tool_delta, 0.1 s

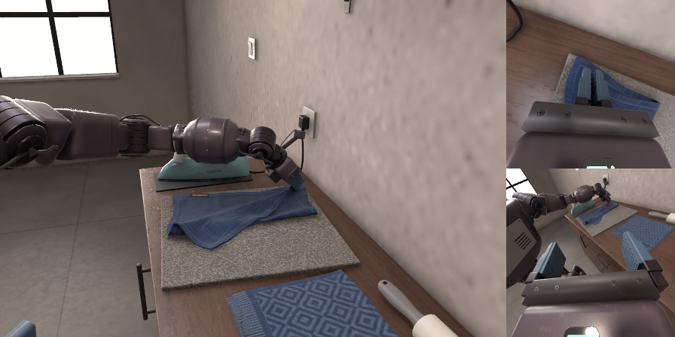R -215 230 225, 24 7 97, 97 8 -24, 94. L 128 487 1051, 59 76 27, 42 0 -91, 5. Camera 1395, 0 39 92, 100 -1 0

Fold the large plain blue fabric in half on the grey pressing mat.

R500500500 L500500500500500500513
